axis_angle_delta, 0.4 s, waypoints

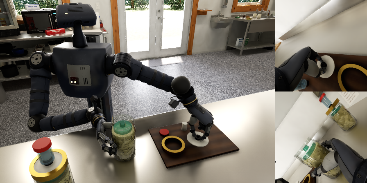R 429 283 88, 26 97 0, 97 -26 0, 96, tips 15 -12 123, 21 106 124, 4 106 125, -12 107 122, -28 103 103. L 364 588 64, 0 0 -100, -46 -89 0, 9, tips 15 -29 125, 16 -61 126, 7 -44 65, -10 -41 58, -22 -41 53. Camera 937 420 568, -87 -12 -48, -13 99 -2

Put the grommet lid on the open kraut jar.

right position: 0.0 -0.1 0.0; rotation: 0.78 0.61 0.17 0.3; thumb: 0.0 0.0 0.1; index: 0.0 -0.1 0.0; middle: 0.0 0.0 0.0; ring: 0.0 0.0 0.0; little: 0.0 0.1 -0.1
left position: 1.3 -5.3 7.2; rotation: 0.80 0.40 0.45 0.4; gripper: 0.0; thumb: 0.2 -1.7 -0.5; index: 0.2 1.7 -0.6; middle: 0.0 0.0 -0.2; ring: -0.1 -0.1 -0.2; little: 0.0 0.0 0.0
